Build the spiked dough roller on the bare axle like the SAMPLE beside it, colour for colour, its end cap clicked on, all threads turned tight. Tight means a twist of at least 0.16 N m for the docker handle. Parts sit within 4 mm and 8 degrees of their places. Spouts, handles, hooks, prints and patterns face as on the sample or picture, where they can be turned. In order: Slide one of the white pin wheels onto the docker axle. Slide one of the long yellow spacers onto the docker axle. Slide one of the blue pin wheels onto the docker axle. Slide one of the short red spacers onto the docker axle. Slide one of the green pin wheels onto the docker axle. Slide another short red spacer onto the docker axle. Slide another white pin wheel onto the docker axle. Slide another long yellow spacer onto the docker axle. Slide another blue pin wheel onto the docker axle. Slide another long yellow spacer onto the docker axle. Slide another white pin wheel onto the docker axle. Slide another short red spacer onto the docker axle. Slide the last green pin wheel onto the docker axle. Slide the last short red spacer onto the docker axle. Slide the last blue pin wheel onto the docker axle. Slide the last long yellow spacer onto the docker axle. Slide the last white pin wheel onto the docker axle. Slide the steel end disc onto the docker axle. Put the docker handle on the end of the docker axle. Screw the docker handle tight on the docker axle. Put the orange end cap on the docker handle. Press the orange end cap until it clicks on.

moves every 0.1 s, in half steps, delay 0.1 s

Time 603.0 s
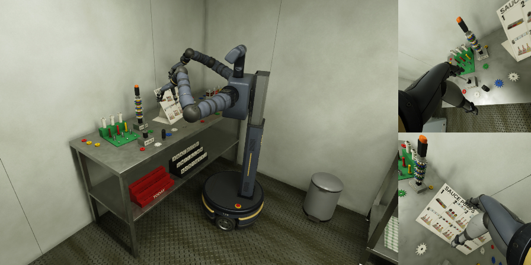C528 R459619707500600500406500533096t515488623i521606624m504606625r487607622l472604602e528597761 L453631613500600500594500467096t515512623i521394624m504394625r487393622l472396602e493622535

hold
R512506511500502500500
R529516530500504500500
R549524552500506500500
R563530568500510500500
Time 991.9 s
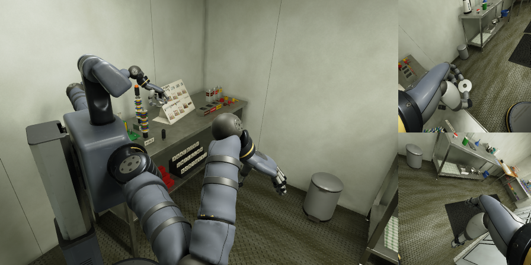C528 R547611383500600500599500512096t515488623i521606624m504606625r487607622l472604602e503607312 L449620560514593466407501463019t516476607i517431608m506455562r490457556l478458550e346597540

B561502538
B565502539
Lt502489496 B568503542
B569503544
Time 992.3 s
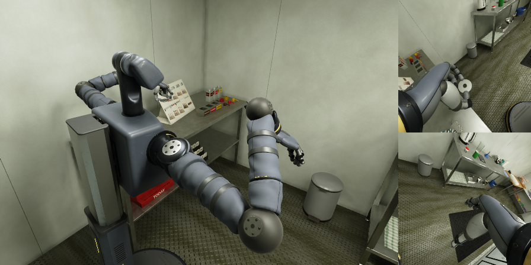C528 R572612418500600500597500524096t515488623i521606624m504606625r487607622l472604602e536607340 L453620581518593468412501452019t516476607i517431608m506455562r490457556l478458550e353597549

B568503542
B567503541
B565503540
B562502537
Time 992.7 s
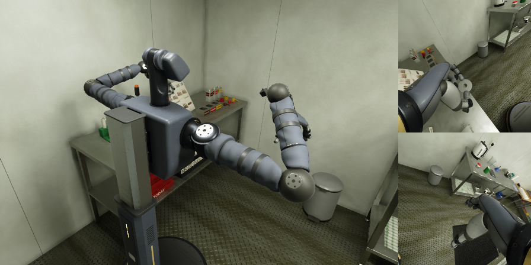C528 R594612459500600500593500537096t515488623i521606624m504606625r487607622l472604602e569607377 L454620604522593471420501441019t517476607i517431608m506455562r490457556l478458550e360597559

B558502534
B553502533
B547502530
B540501524
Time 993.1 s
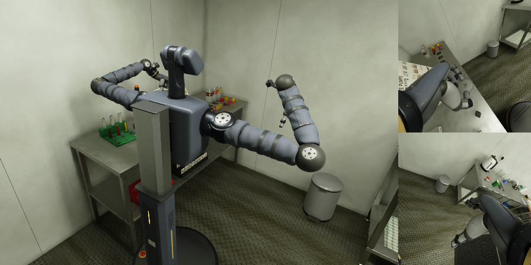C528 R608612494500600500588500547096t515488623i521606624m504606625r487607622l472604602e593607412 L453620624525593473426500432019t517476607i517431608m506455562r490457556l478458550e364597568

B533501519
B525501515
R500500494 L501498496 B516501510
B508501505
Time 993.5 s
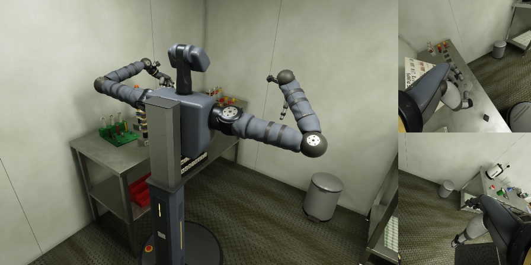C528 R614612514500600499586501552096t515488623i521606624m504606625r487607622l472604602e605607433 L452621634527593475430500428019t517476607i517431608m506455562r490457556l478458550e367597574

B502501507
R497498495 B500501518
L497498497 B500501535
B500501551
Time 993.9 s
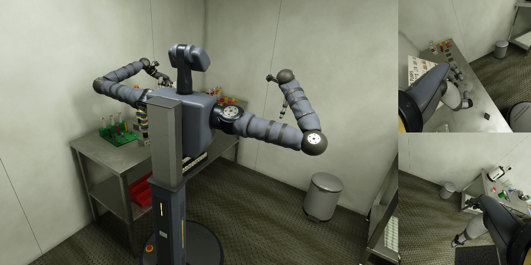C528 R614612518500600500584500555096t515488623i521606624m504606625r487607622l472604602e607607437 L447620633527593476433501426019t517476607i517431608m506455562r490457556l478458550e366597573

R499500506 B500501560
R497498503 L496500501 B500501565
B500501566
B499501564
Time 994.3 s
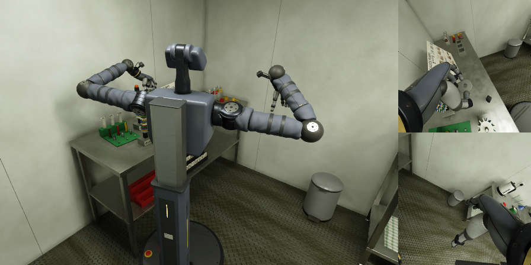C528 R606612544500600500572500569096t515488623i521606624m504606625r487607622l472604602e615607461 L421620625532593481448500415019t517476607i517431608m506455562r490457556l478458550e354597552

B499501556
B500501545
B500501530
L504500501 B499501513
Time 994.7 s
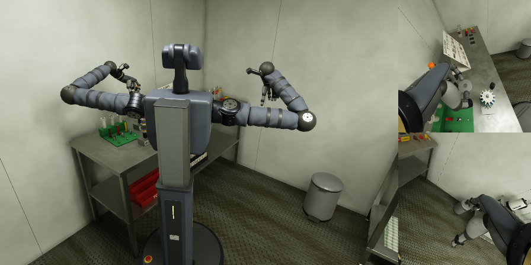C528 R596611563500600500560500580096t515488623i521606624m504606625r487607622l472604602e619607485 L401620614534593487463501407019t517476607i517431608m506455562r490457556l478458550e345596529

R503502497 L506498501
L504498499
R502500499
hold
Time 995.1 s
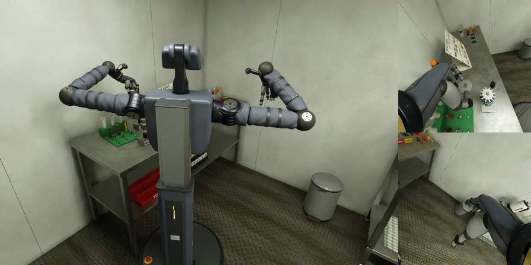C528 R596612564500600500559500581096t515488623i521606624m504606625r487607622l472604602e619607488 L400620613534593487464501407019t517476607i517431608m506455562r490457556l478458550e345597526

hold
hold
hold
L508516485 B500500500
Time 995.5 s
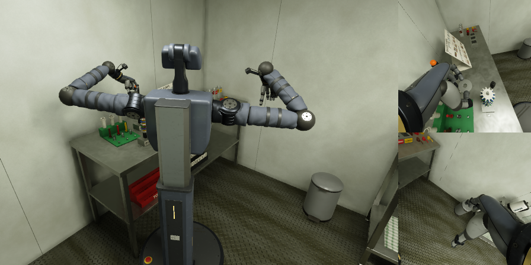C528 R596612564500600500559500581096t515488623i521606624m504606625r487607622l472604602e619607488 L400620613534593487463501407019t517476607i517431608m506455562r490457556l478458550e345597526

L515536473500502500500
L518554471t500487496i502512495
L519568476498502500500t500488496i502511495
L516560486
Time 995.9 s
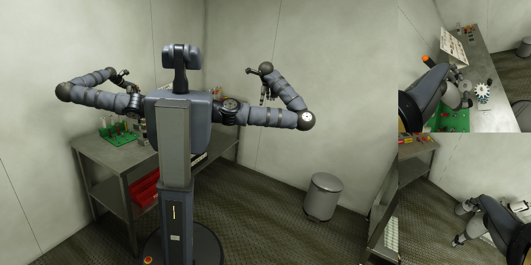C528 R596612564500600500559500581096t515488623i521606624m504606625r487607622l472604602e619607488 L403630608534593487463500407018t517476607i517431608m506455562r490457556l478458550e345590520

L509542496500502500500
L504524501
L504512501
L502504499
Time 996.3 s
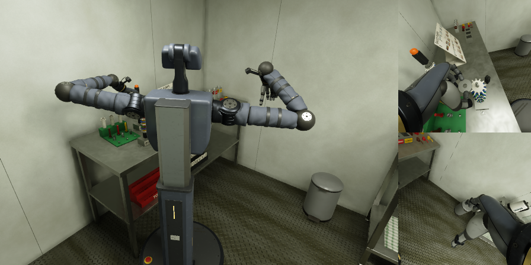C528 R596612564500600500559500581096t515488623i521606624m504606625r487607622l472604602e619607488 L405638607534593486461500408018t517476607i517431608m506455562r490457556l478458550e345590519

hold
hold
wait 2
L520500493498500500500
L538500487
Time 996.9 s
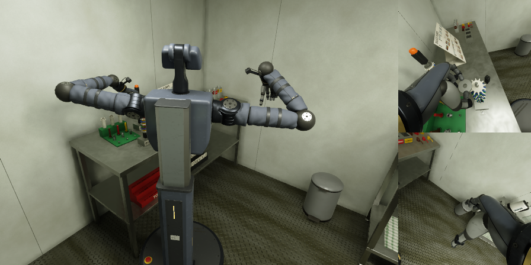C528 R596612564500600500559500581096t515488623i521606624m504606625r487607622l472604602e619607488 L405638607534593486461500408018t517476607i517431608m506455562r490457556l478458550e345590519

L536504489
L525506492
L514504495
hold
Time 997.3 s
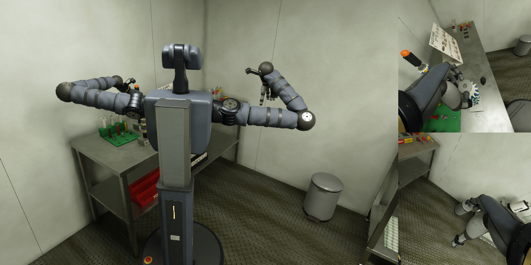C528 R596612564500600500559500581096t515488623i521606624m504606625r487607622l472604602e619607488 L412639604534593485461499408018t517476607i517431608m506455562r490457556l478458550e345591521

hold
hold
hold
L500508500
L500516502
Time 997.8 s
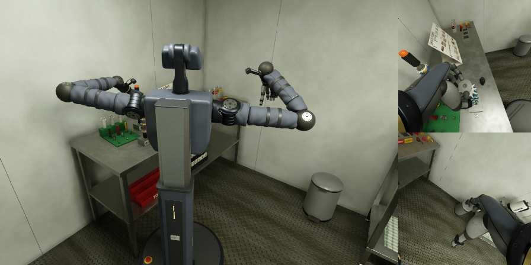C528 R596612564500600500559500581096t515488623i521606624m504606625r487607622l472604602e619607488 L413640604534593485461499408018t517476607i517431608m506455562r490457556l478458550e345591521

L500520502
L498520500
L500520498
L500518500
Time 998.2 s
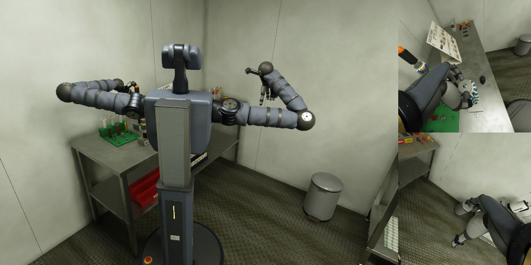C528 R596612564500600500559500581096t515488623i521606624m504606625r487607622l472604602e619607488 L413644604534593485461499408019t517476607i517431608m506455562r490457556l478458550e345591521

L500512500
hold
Lt501487495
Lt501485494i502514494
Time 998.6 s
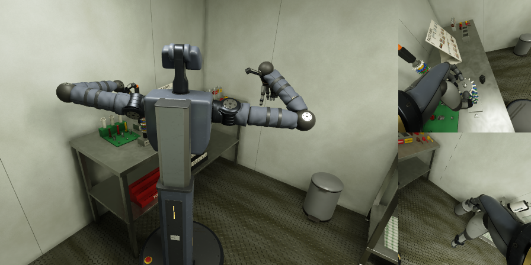C528 R596612564500600500559500581096t515488623i521606624m504606625r487607622l472604602e619607488 L413646604534593485461499408019t517476607i517431608m506455562r490457556l478458550e345591522

Lt502482493i503516493
Lt502480491i503518491
Lt502478490i504520489
Lt501480492i503518491
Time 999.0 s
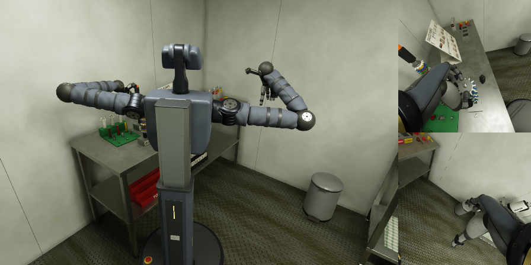C528 R596612564500600500559500581096t515488623i521606624m504606625r487607622l472604602e619607488 L413646604534593485461499408018t517476607i517431608m506455562r490457556l478458550e345591522

Lt501485494i503514494
Lt500495498i501505498
Lt500501500i500499500
Lt500502500i499498500
Lt499504501i499496500
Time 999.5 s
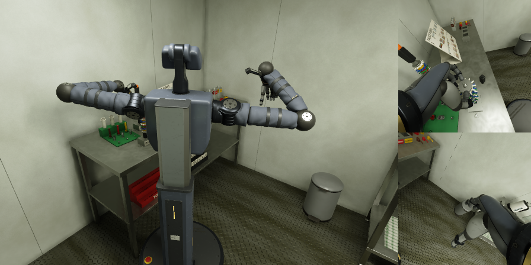C528 R596612564500600500559500581096t515488623i521606624m504606625r487607622l472604602e619607488 L413646604534593485461499408019t517476606i517431608m506455562r490457556l478458550e345591522

Lt498505501i499495500
Lt499505500i499495500m500501505r500502504l500502503
Lm500502507r500501504l500501503
Lt500501499m500501508r500502507l501502506
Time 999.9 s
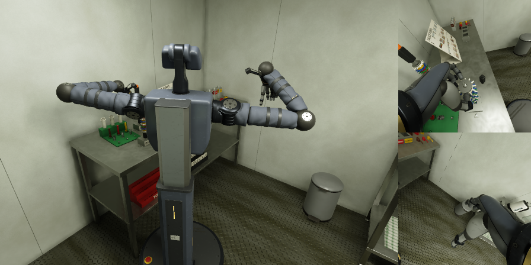C528 R596612564500600500559500581096t515488623i521606624m504606625r487607622l472604602e619607488 L413646604534593485461499408026t516482607i516425608m506455563r490458557l478459551e345591522

Lm500500506l501501503
Lm500500505r500500504l501502503
Lr500500502l500501503
Lr500500502
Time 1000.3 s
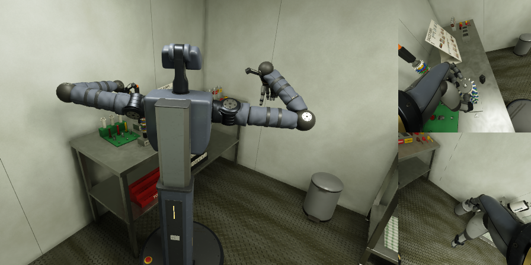C528 R596612564500600500559500581096t515488623i521606624m504606625r487607622l472604602e619607488 L413646604534593485461499408028t516483606i516424608m506456572r490459563l479461556e345591522

hold
Lr500500502l500500501
L500498500
L498486501
L491474504
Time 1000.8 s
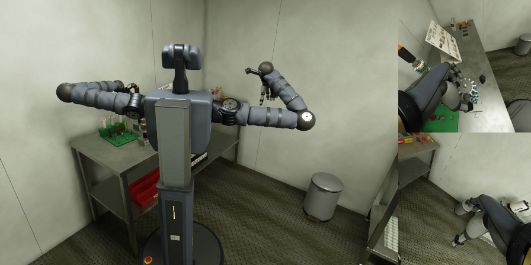C528 R596612564500600500559500581096t515488623i521606624m504606625r487607622l472604602e619607488 L413646604534593485461499408027t516483606i516424608m506457574r490459566l478461559e345591522

L477474509
L463480515
L461488517
L467492514
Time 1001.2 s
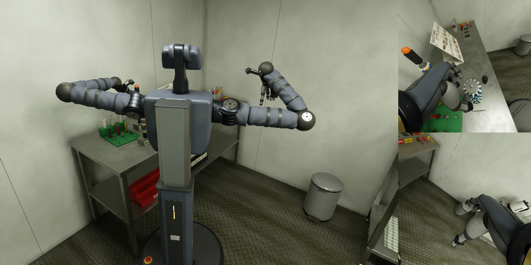C528 R596612564500600500559500581096t515488623i521606624m504606625r487607622l472604602e619607488 L408641606534593485461499408027t516483606i516424608m506457574r490459566l478461559e345591521

L482496508
hold
hold
hold
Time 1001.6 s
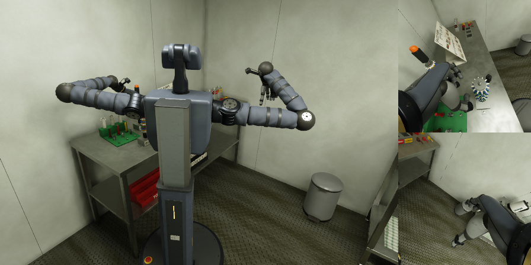C528 R596612564500600500559500581096t515488623i521606624m504606625r487607622l472604602e619607488 L403640608534593485461499408027t516483606i516424608m506457574r490459566l478461559e345591521

hold
Lt501502504i500496505m500500504
Lt503509512i501487514m499495522
Lt500519517i503478516m498472544
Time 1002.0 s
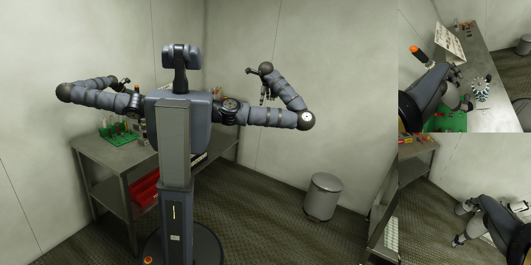C528 R596612564500600500559500581096t515488623i521606624m504606625r487607622l472604602e619607488 L403640608534593485461499408030t516484609i516421611m506457576r490459566l478461559e345591521

Lt498525512i505476510m500448545
Lt499519505i505488504m501447528
Lt499511500i505496500m502462508
Lt499505499i503498500m501482500
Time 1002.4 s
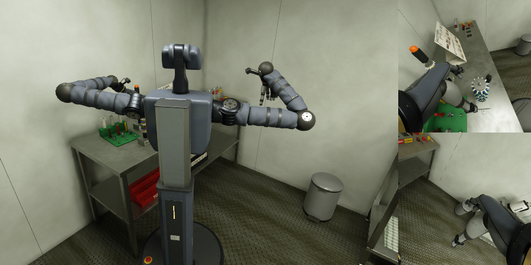C528 R596612564500600500559500581096t515488623i521606624m504606625r487607622l472604602e619607488 L403640608534593485461499408093t516509624i521396625m506405626r490459566l478461559e345591521

hold
hold
L497484512500498502500t500491501i501508501m500505500
L498470522501496504500t500483501i500516501m500512500
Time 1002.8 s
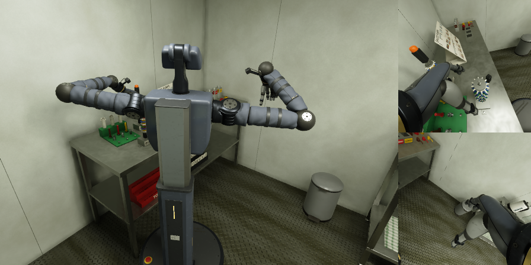C528 R596612564500600500559500581096t515488623i521606624m504606625r487607622l472604602e619607488 L403640608534593485462499408096t515512623i523394624m506394625r490459566l478461559e345591521

L525462531502494507500t500484501m500512500
L557460537502492509500t500487500i500512500m500512500
L576472542503488511500i500511500m500512500e525646620
L590490545505484514500t500492500i500505500m500512500e549616632
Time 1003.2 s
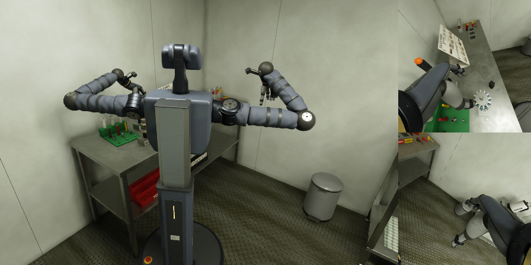C528 R596612564500600500559500581096t515488623i521606624m504606625r487607622l472604602e619607488 L411631616530595488467498406068t515493624i523413625m506409625r490459566l478461559e345606532

L597512539506482516500i500505500m500505500e562578623
L596536529506482518500t500499500i501500500
L580562516506482518500t500493500i500505500m500502500r500500499l501499500
L563582504504482517500t500499500i500502500m500502500
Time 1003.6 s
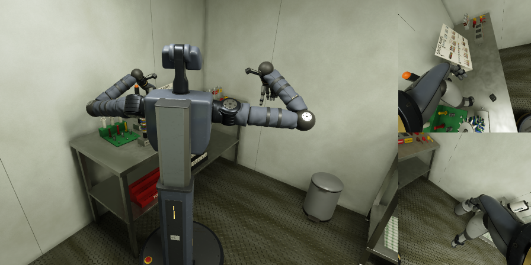C528 R596612564500600500559500581096t515488623i521606624m504606625r487607622l472604602e619607488 L431636624519598495480499402056t515488624i524418625m506416625r490459566l478461559e357626558

L542596490504482517500t500494500i500503500m500503500
L526600478502482515500t500502500i500499500
L512600468503484513500
L502596461503488513500
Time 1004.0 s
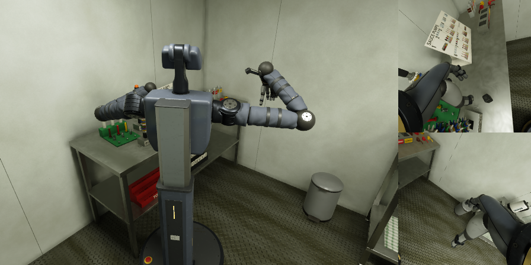C528 R596612564500600500559500581096t515488623i521606624m504606625r487607622l472604602e619607488 L439658621507600499494499400050t515485624i524420625m506419625r490459566l479461559e365635564

L497576464501492511500
L494552474500494506500
L494532484499496504500r500500501
L496516491
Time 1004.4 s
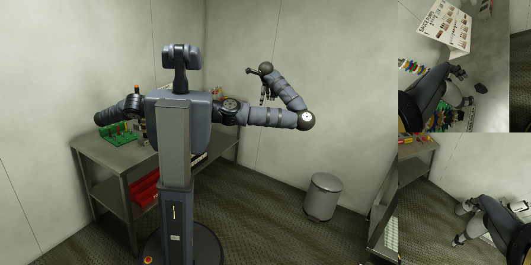C528 R596612564500600500559500581096t515488623i521606624m504606625r487607622l472604602e619607488 L438673614501600500500500400052t515487624i524420625m506420625r490459566l479461559e365642559

L499506498
L500502500
hold
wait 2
L513516505t500499500
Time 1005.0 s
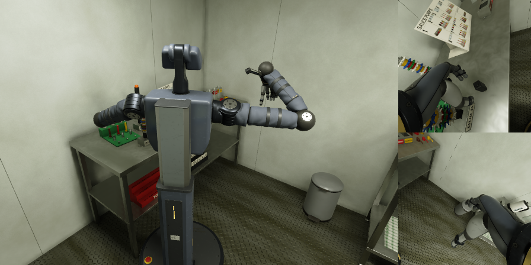C528 R596612564500600500559500581096t515488623i521606624m504606625r487607622l472604602e619607488 L438674613500600500500500400052t515487624i524420625m506420625r490459566l479461559e364642558

L526538513t501489499i500505500m500506499r500500498
L520554509t500497500i500503500m500504500r500501500
L507562504t500488499i500507500m500506499r500500499e507518489
L502556500502498500500t499502500i500501500m500500501r500500501e501512488
